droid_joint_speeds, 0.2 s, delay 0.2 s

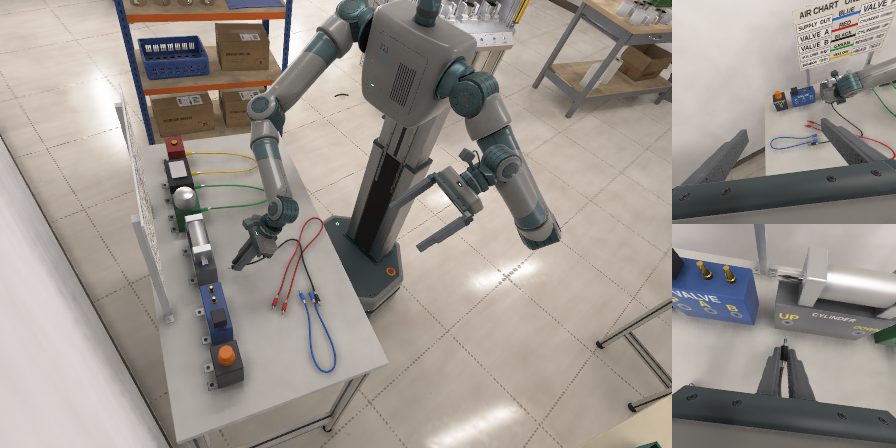R joints 61 1 -89 64 -148 79 94, 737 24 54, 48 -20 -86, -38 -93 0, 13. L joints 3 57 28 144 -109 85 12, 495 385 427, 76 -27 -60, -40 -91 -11, 128. Torso joints 899. Base. Camera 1140 617 1153, -53 -36 -76, -70 69 16

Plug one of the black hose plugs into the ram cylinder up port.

[0.04, -0.04, 0.04, -0.29, 0.06, -0.18, -0.18, 0.95, 0.00, 0.00, 0.00, 0.00, 0.00, 0.00, 0.00, 0.00, 0.000, 0.000, 0.000, 0.00]
